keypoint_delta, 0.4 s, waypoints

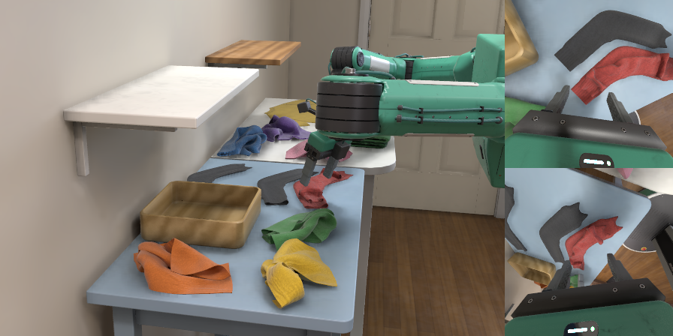R 224 405 1567, -18 89 -43, 93 29 21, 70. L 158 456 1358, -24 94 24, 72 0 70, 74. Base. Camera 1328, 0 31 95, 100 -1 0

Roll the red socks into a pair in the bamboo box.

R506498520468453476471453414 L480514493562499482508500559 B500500500
